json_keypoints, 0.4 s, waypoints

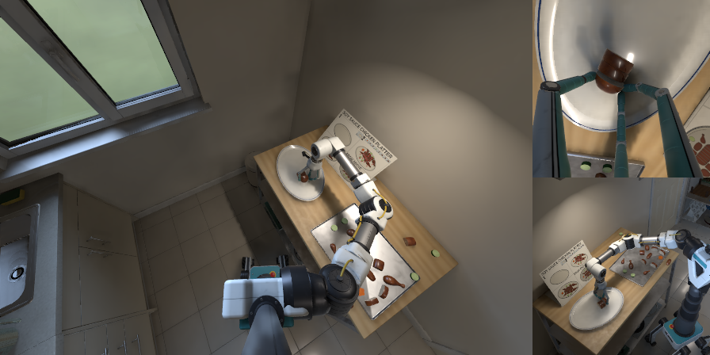R 607 -293 35, 0 0 -100, 18 -98 0, 38, tips 0 -59 201, 7 4 199, -7 4 199. Base. Camera 64 -12 1036, 49 -1 -87, -4 -100 0
{"arm": {"points": [606.7, -293.4, 154.8, 601.6, -264.7, 34.9, 612.2, -321.5, 34.8], "thumb": [0.0, -58.6, 201.0], "index": [7.4, 4.2, 199.3], "middle": [-7.5, 4.5, 199.4]}, "base": [0.0, 0.0, 0.000]}

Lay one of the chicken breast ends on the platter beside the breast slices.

{"arm": {"points": [606.8, -293.0, 145.1, 603.2, -271.6, 25.2, 611.1, -313.8, 25.1], "thumb": [0.0, -54.5, 200.2], "index": [5.8, -1.2, 198.1], "middle": [-7.4, 4.4, 199.5]}, "base": [0.1, 0.0, 0.000]}
